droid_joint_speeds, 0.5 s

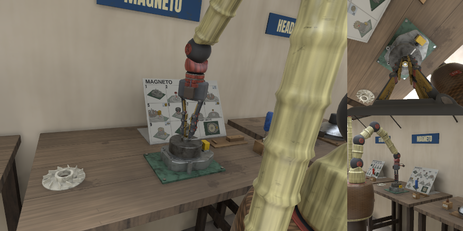R joints -24 7 33 102 0 37 -128, 482 203 132, 1 0 -100, -47 -88 0, 16. Torso joints 268. Base. Camera -219 340 405, 95 -11 -30, -8 -99 10

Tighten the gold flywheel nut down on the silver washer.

[0.00, -0.02, 0.01, 0.02, -0.02, 0.00, 1.97, 0.95, 0.000, 0.000, 0.000, 0.000]
